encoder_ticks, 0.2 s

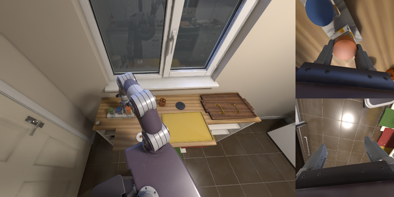R joints 60 21 31 101 0 27 -60, 238 -499 1083, 0 0 -100, 0 100 0, 94. L joints 98 42 41 69 0 27 -162, 1 612 971, 0 1 -100, 90 44 0, 53. Torso joints 891. Base. Head 67 52. Camera -30 69 1760, 25 57 -78, 92 -40 0
2732,2289,2402,3195,2047,2355,1364,94,3164,2527,2514,2833,2051,2361,203,53,891,0,0,2048,2805,2636

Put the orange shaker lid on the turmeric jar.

2732,2289,2402,3196,2047,2355,1364,94,3164,2526,2516,2835,2050,2355,194,45,891,0,0,2048,2804,2635
